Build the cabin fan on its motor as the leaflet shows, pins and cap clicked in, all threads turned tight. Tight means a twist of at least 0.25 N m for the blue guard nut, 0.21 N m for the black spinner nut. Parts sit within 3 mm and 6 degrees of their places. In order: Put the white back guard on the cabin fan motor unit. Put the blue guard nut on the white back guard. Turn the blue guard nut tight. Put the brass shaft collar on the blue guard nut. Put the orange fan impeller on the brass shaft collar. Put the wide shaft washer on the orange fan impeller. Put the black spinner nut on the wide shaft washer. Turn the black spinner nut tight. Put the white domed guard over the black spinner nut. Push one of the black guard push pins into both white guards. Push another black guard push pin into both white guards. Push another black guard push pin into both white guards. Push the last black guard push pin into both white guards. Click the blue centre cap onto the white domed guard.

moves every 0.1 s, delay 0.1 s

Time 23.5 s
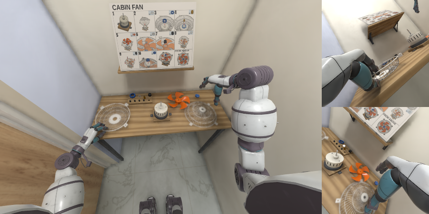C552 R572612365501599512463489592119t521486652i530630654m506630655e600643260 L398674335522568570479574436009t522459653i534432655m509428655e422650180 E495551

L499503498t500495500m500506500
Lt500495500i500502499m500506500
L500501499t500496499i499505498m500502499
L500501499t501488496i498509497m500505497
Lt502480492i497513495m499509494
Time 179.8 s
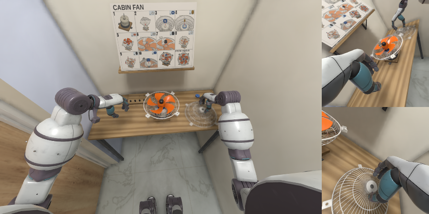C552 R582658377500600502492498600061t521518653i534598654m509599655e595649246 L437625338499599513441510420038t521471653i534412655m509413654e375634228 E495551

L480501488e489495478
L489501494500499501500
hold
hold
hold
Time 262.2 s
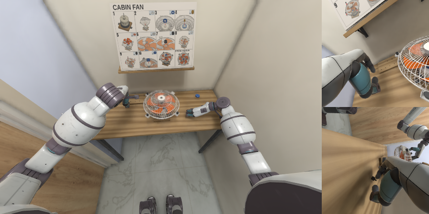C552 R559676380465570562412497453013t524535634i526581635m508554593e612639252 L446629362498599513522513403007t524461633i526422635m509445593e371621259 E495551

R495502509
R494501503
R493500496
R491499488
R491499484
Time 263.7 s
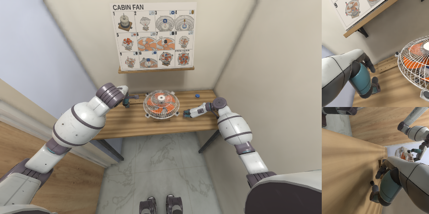C552 R552676379462570560414497450012t524535634i526581635m508554593e610640254 L446629362498599513522513403007t524461633i526422635m509445593e371621259 E495551

R496510505500497499500
R498510502
R500507500
R500504499
hold
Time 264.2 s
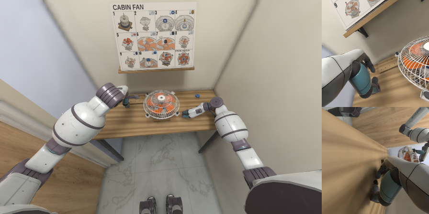C552 R551680380461571559415497447012t524535633i526581635m508554593e609640256 L446629362498599513522513403007t524461633i526422635m509445593e371621259 E495551

Ri499500500
hold
Rt501500500
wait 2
R500501500t501503500i501497500
Rt501505500i501495500
hold
Ri500495500
Ri500495500
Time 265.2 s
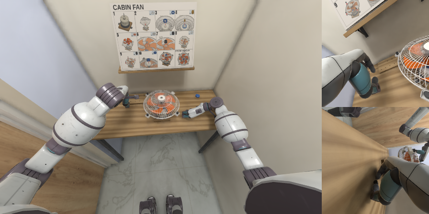C552 R551680380461571559415497447006t524539633i526577635m508554593e609640256 L446629362498599513522513403007t524461633i526422635m509445593e371621259 E495551

Rt500501500i501495500
Rt500502500i501495500
Rt500503500i501495500
Rt500504500i501495500
R501501501t500501499i500498499
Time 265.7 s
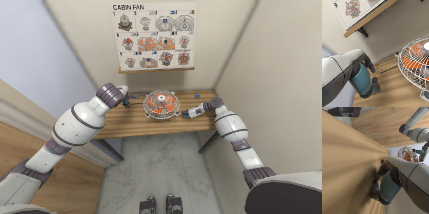C552 R551680380461571559415497447002t524541634i527573636m508554593e609640256 L446629362498599513522513403007t524461633i526422635m509445593e371621259 E495551

R501498501t501505497i501494497m500500497
R501495501t501510495i502490494m500499496e498501500
R501491500t501510495
R500489499t501507497i501493497m500500496
R500487500t501505498i501494498m501500496
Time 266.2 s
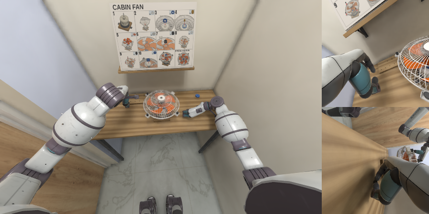C552 R551677379461571559415497447000t524542633i528572635m508553588e609640256 L446629362498599513522513403007t524461633i526422635m509445593e371621259 E495551

R500487501m501500496
R500492500m500500496
R500497500m500500496
R500500500
Ri500495497m500501497
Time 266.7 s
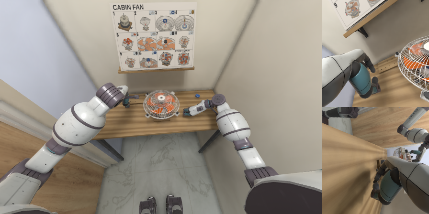C552 R551673380461571559415497447000t524542633i528571636m509554582e610639256 L446629362498599513522513403007t524461633i526422635m509445593e371621259 E495551

hold
hold
Rm500501498
hold
hold
R499497502497501501500
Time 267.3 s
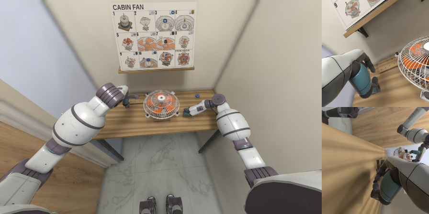C552 R551673380461571559415497447001t524542633i527572636m509556578e610639256 L446629362498599513522513403007t524461633i526422635m509445593e371621259 E495551

R499493504493503501500
R498490507489506501500
R498488508487507501500
R497485509485508502500
R497485510484508502500
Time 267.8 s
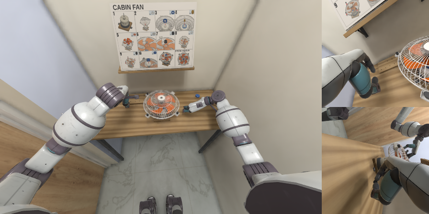C552 R551668382465579549411487457001t524542633i527572636m509556578e609637264 L446629362498599513522513403007t524461633i526422635m509445593e371621259 E495551

R497486510484508501500
R496485510485508501500 L500500500
R495485509485508502500
R495486509484509502500
R494486509484509501500
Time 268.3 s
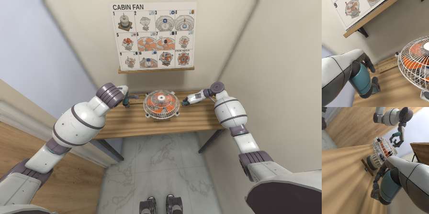C552 R549661387468590529406474477001t524542633i527572636m509556578e606633275 L446629362498599513522513403007t524461633i526422635m509445593e371621259 E495551

R493485509485508501500
R493486509485508502500
R492486508484508502500
R491486508484508502500
R490486508485509501500
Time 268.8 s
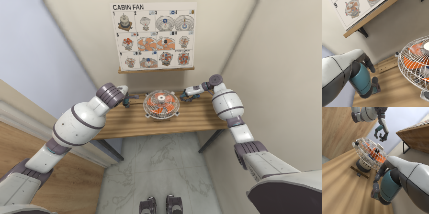C552 R545653390468595506405468501001t524542633i527572636m509556578e602629285 L446629362498599513522513403007t524461633i526422635m509445593e371621259 E495551

R490487508485509501500
R490487508485508501500
R490487507485508502500
R489487507485509502500
R489489507485509501500
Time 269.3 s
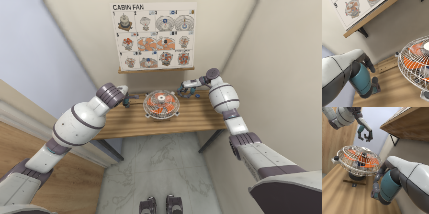C552 R538645394464591482409470528001t524542633i527572636m509556578e598626293 L446629362498599513522513403007t524461633i526422635m509445593e371621259 E495551

R488490507485508501500
R488492507485508502500
R488493507485508502500
R488495507484508501500
R487496507484509501500
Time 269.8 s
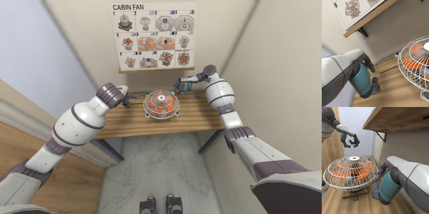C552 R532641397458583464415478548001t524542633i527572636m509556578e592623300 L446629362498599513522513403007t524461633i526422635m509445593e371621259 E495551

R487498506485509502500
R487500506485508502500t501506498i501494497
R488500506486508501500t501505498
R489501506488507501500
R491503504490506501500
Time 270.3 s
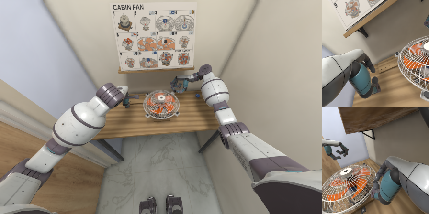C552 R525639399449569449424492565001t524542633i527571636m509556578e587622303 L446629362498599513522513403007t524461633i526422635m509445593e371621259 E495551

R494502503493504501500
R497501501497502500500
R499500500
hold
hold
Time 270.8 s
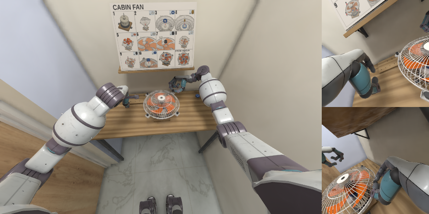C552 R522640400446564445427497569001t524542633i527571636m509556578e585622304 L446629362498599513522513403007t524461633i526422635m509445593e371621259 E495551

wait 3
R500501501501500499500
R501503501502499498500
R501504500502499498500
R500504500
R500505500501500499500
